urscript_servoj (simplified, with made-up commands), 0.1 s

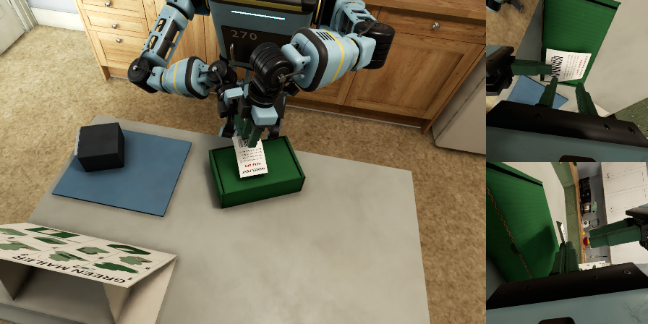R joints 79 20 -65 116 2 -62 145, 566 45 1037, 84 50 -22, 18 12 98, 0. L joints 131 16 -91 67 103 -89 -12, 608 66 1088, 10 -14 -98, 89 45 3, 36. Torso joints 421. Base. Camera 1141 138 1714, -58 -9 -81, -21 98 3
right: servoj([1.3825, 0.3546, -1.1290, 2.0258, 0.0369, -1.0775, 2.5228])
right: rq_move(255)
left: servoj([2.2789, 0.2775, -1.5905, 1.1649, 1.7971, -1.5457, -0.2046])
left: rq_move(172)
set_torso([0.421])
set_base([0.000, 0.000, 0.0000])

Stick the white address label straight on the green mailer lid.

right: servoj([1.3842, 0.3312, -1.1347, 2.0054, 0.0264, -1.0777, 2.5246])
left: servoj([2.2788, 0.2762, -1.5906, 1.1653, 1.7966, -1.5454, -0.2060])
set_base([0.000, 0.000, 0.0002])
